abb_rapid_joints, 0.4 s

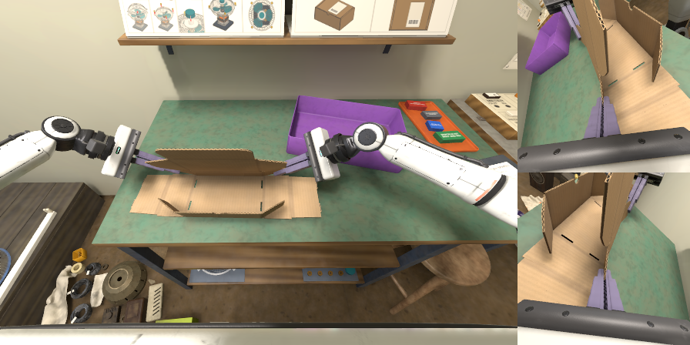R joints 55 43 -69 91 97 -48 -82, 525 -60 41, 18 71 -68, 88 20 44, 2. L joints 51 56 -60 74 119 -65 -116, 533 250 41, 16 -73 -67, -86 23 -45, 2. Torso joints 351. Base. Head 0 52. Camera 145 0 514, 62 0 -78, 0 -100 0
T_ROB_R: MoveAbsJ [55.0,42.7,-68.9,90.6,96.5,-48.1,-81.8], vmax, fine, tool0;
T_ROB_R: g_MoveTo 2.4;
T_ROB_L: MoveAbsJ [51.1,56.3,-59.8,74.1,118.8,-64.8,-116.4], vmax, fine, tool0;
T_ROB_L: g_MoveTo 2.1;
Set_torso [351.3];
Set_base [0.0,0.0,0.0];
Set_head [-0.1,51.7];

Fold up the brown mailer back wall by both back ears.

T_ROB_R: MoveAbsJ [57.1,44.2,-73.5,97.6,83.9,-44.5,-32.4], vmax, fine, tool0;
T_ROB_R: g_MoveTo 0.0;
T_ROB_L: MoveAbsJ [54.1,61.4,-67.3,84.3,115.1,-55.1,-73.6], vmax, fine, tool0;
T_ROB_L: g_MoveTo 0.0;
